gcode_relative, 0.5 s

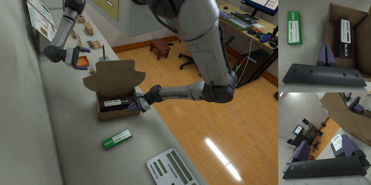R 98 -220 993, -82 57 -9, 52 65 -56, 94. L -3 106 836, 74 -28 -61, -36 -93 0, 3. Base. Camera 318 484 1539, -46 -48 -75, -80 58 12

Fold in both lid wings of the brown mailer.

T2 G91 G1 X-0.2 Y-0.7 Z0.0 A0.0 B0.0 C-6.1 S0.2
